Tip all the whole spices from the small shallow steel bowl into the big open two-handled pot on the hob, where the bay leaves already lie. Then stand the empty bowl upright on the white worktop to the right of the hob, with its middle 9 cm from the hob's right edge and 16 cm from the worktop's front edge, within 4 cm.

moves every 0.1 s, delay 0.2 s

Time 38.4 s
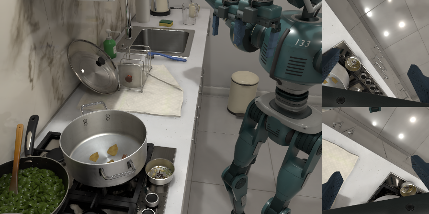C534 R563606512500600499558500419110e534565581 L568591454500600500558500419110e630552414

hold
R498502496499502499500
R494506488498505498491
R486513475497511495500
R479521462494517492493
R475527453492522490500e487509483
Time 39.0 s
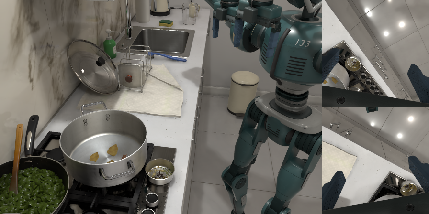C534 R561608509502600497554497416101e533566580 L568591454500600500558500419110e630552414

R473531449491525490493e488509481
R473532449491526489500e487512481
R473533450490527489492e486515481
R473534452490528489500e487515482
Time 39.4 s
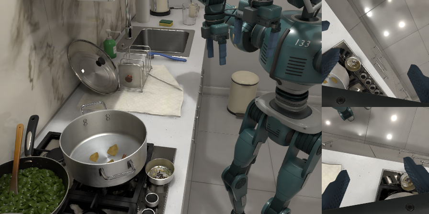C534 R551619489514598484523481404087e528569572 L568591454500600500558500419110e630552414

R474535454490527489493e488516482
R476535456490527489500e489517483
R477534458490528488493e490517483
R478534460489528488500
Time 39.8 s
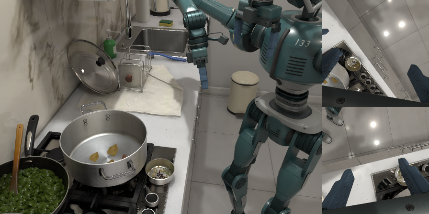C534 R540633469520591465481468407072e522575564 L568591454500600500558500419110e630552414

R479534463489527489493
R480534466490527489500
R481533468490528489492
R482532471490527489500e500501475
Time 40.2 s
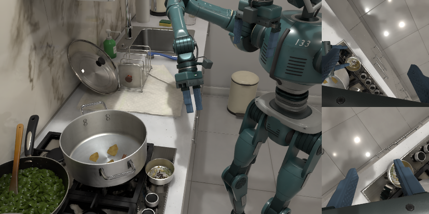C534 R531647453518582445442463427058e518583557 L568591454500600500558500419110e630551414

R484530474490527489500e507486465
R489525480492522490493e514475458
R495514488495513493500
R495506494497508497500e516478471
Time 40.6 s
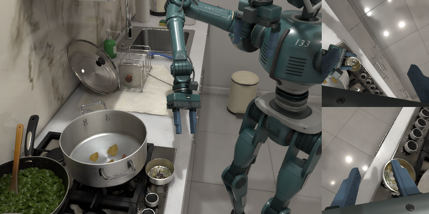C534 R524661441506571430414468460046e518584546 L568591454500600500558500419110e630552414

R496505496497506498500e511487480
R496506496497506498500e504498488
R496507496498506497500e499505494
R497506496498506497500e498506496
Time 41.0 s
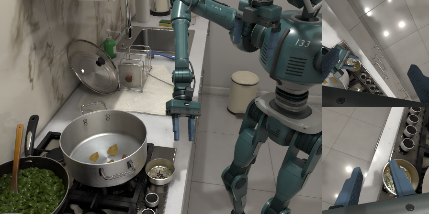C534 R522665438502567426408472472043e524576534 L568591454500600500558500419110e630552414

R497507496498506498500e498507495
R497507496498506498500e499506494
R495511493497511495495e499510491
R493519490494518492500e497519486
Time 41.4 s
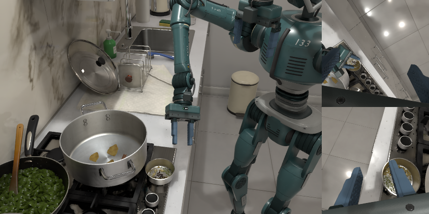C534 R521668437497565424405474481043e523578532 L568591454500600500558500419110e630551414

R492523489492521491500e495525487
R492520492493520491500e494526492
R494514495495515493500e495521496
R497509497496510496500e496515499
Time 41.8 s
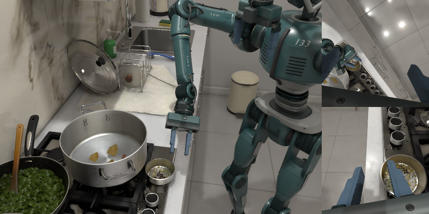C534 R517675433485560421401485507038e522585527 L568591454500600500558500419110e630551414

R499505498498505498500e498508500
Re499504501
hold
R500500501500500500500
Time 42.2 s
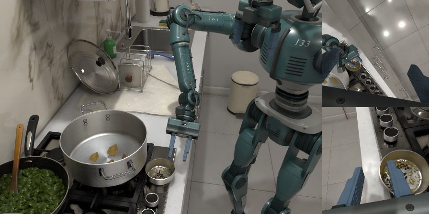C534 R516679432478557421403491521038e520592526 L568591454500600500558500419110e630552414

hold
R499503499
R497509496e497513500
R495517493500500500494e494526503
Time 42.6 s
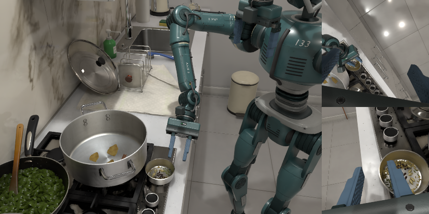C534 R516679432478557421403491521038e520593526 L568591454500600500558500419110e630552414

R493523491e494533503
R494525491500500500492e496536501
R496523492e498531500
R497519494e500524500
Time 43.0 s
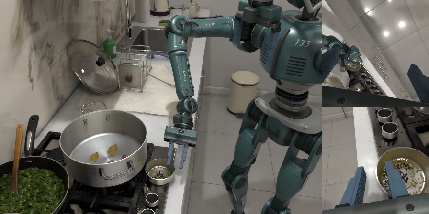C534 R514686429478557421403491521028e518602526 L568591454500600500558500419110e630552414

R498512496e500517500
R500506498e501508498
Re500502499 Le500499500
R500500500
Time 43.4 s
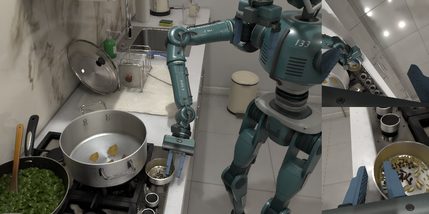C534 R513693426478557421403491521027e518612526 L568591454500600500558500419110e630552414

R500502501
R499499499500500500473
R500500500
hold
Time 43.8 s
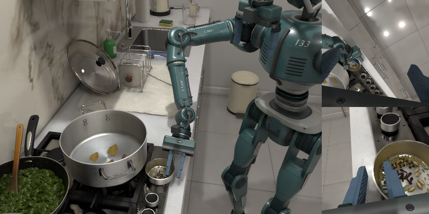C534 R513693426478557421403491521027e518613526 L568591454500600500558500419110e630552414

hold
hold
hold
hold
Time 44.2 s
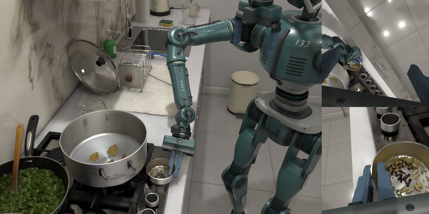C534 R513693426478557421403491521009e518613526 L568591454500600500558500419110e630552414

hold
hold
R504497499
R508493498
R515485496
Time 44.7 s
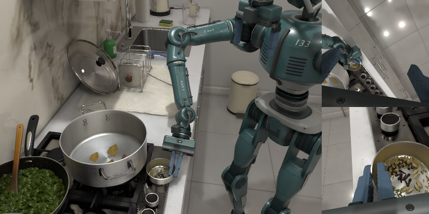C534 R513693426478558421403491521008e518613526 L568591454500600500558500419110e630552414

R518476495e502481495
R517464496e501472501
R511453497e503462502
R505446498e507451502
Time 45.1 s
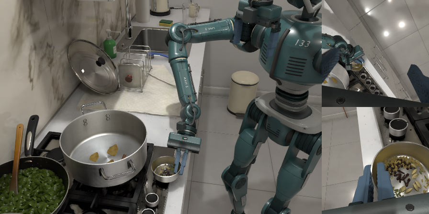C534 R518688425478558421403491521008e518607524 L568591454500600500558500419110e630552414

R503444498499500500500e511448502
R500443499499501500500e515448504
R496446501500501500500e517450507
R482454506e515459513
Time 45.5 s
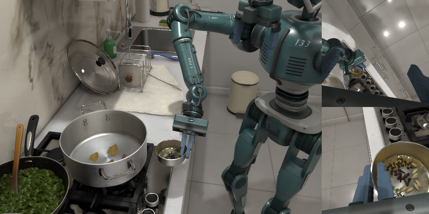C534 R521666424478557421403491521008e521589526 L568591454500600500558500419110e630551414

R468465510501501499500e510470516
R459481513502505494500e509480510
R459493512503508489500e509486501
R471500508502507490500e505494497
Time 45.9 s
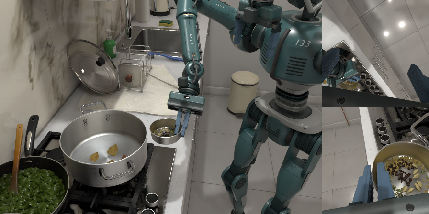C534 R515647427477558422403492522008e527571531 L568591454500600500558500419110e630552414

R484499503501505494500e501498499
R490499502500504496500e497503502
R491499502500504496500e494506505
R491500501500504496500e491510508
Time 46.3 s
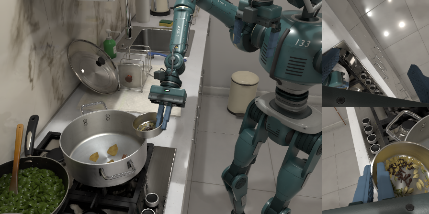C534 R502645430478563425405503531008e529568531 L568591454500600500558500419110e630551414

R492501501501503496500e489514510
R489500502501504495500
R481500505501507492500e481529519
R472501507501509489500e478538520
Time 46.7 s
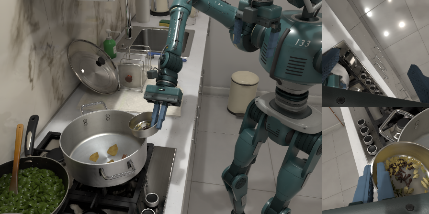C534 R499645431478565427407509536008e526571534 L568591454500600500558500419110e630552414

R472502508500507491500e483534516
R478502507500504495500e490524512
R489501504e495513505
Re499503502
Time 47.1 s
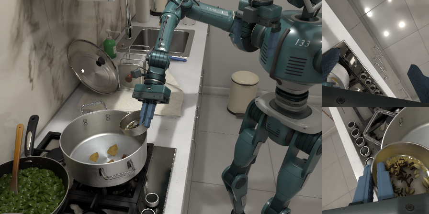C534 R489645433480568430413521545008e518585541 L568591454500600500558500419110e630551414

hold
hold
hold
hold
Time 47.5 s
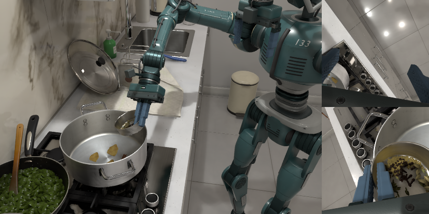C534 R486646434480569430414522546008e517588542 L568591454500600500558500419110e630552414

hold
hold
hold
hold
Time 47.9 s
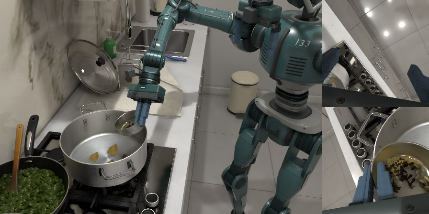C534 R486646434480569430414522546008e517588542 L568591454500600500558500419110e630552414

R499498498500503497500e499504499
R497495495500507493500e498509496
R493493492499512488500
R490491490498517484500
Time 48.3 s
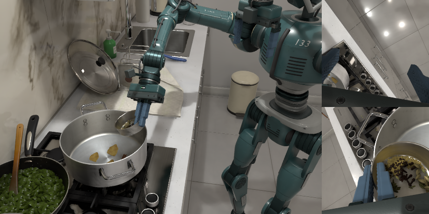C534 R486645434480569430415523547008e517588542 L568591454500600500558500419110e630552414

R488490489497520481500
R485490490495521480500
R483491492493521481500
R482493495492521481500e502501490
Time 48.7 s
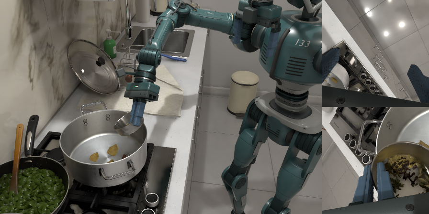C534 R483642430481572433435541563008e517591537 L568591454500600500558500419110e630552414

R481493497490521481500
R480493499488521482500
R481495503487519482500
R481495506485518482500
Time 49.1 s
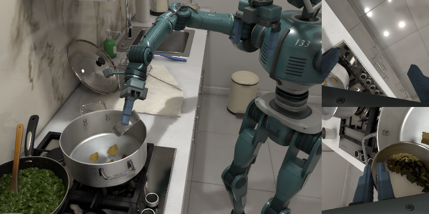C534 R475639427480569431471563572008e518592533 L568591454500600500558500419110e630552414

R481494510483517483500
R483493511482516483500
R485495513482513484500e495511522
R487496513482511486500
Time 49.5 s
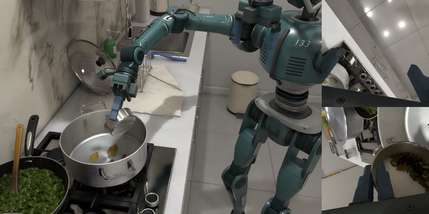C534 R467636429478559423509580559008e516596537 L568591454500600500558500419110e630552414

R488497514482509488500
R490497513483507489500
R492497513483506490500
R493496512483505490500
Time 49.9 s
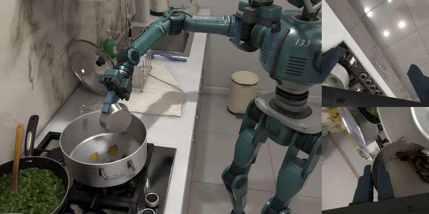C534 R461634434475543413535588533008e514602547 L568591454500600500558500419110e630551414

R493496513483504490500
R493495513482503490500
R494495512482502490500
R494495511484502491500e508539506
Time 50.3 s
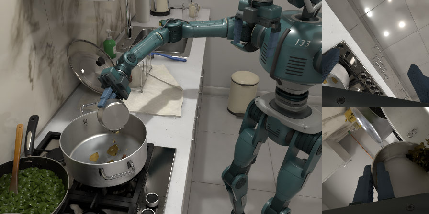C534 R458632440473524407550586508008e514615555 L568591454500600500558500419110e630551414

R496495508488502494500
R498496505492501496500
R499497502495500498500
hold
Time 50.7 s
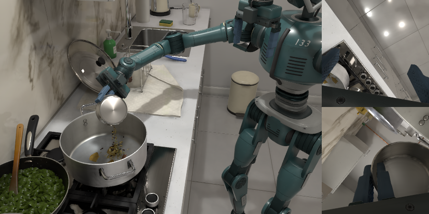C534 R455631445472506404561578488008e516630558 L568591454500600500558500419110e630551414

R500500500
hold
hold
R502499501501499502500
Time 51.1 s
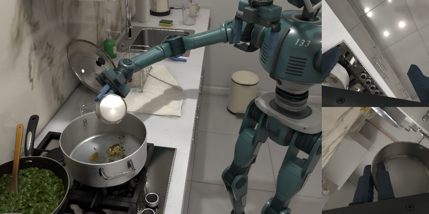C534 R455630445472503404562577484008e517632558 L568591454500600500558500419110e630551414

R505497503503498506500
R512495508506495513500
R519493512510492520500
R524492515512491525500
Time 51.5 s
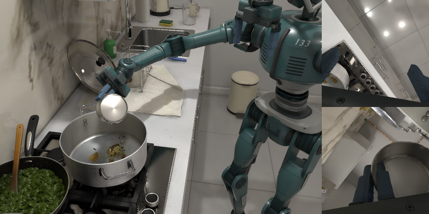C534 R456629446473503404559579486008e517632559 L568591454500600500558500419110e630551414

R527492516513490528500
R529494517513489529500
R530496518513489528500
R530499520513489528500e505484528
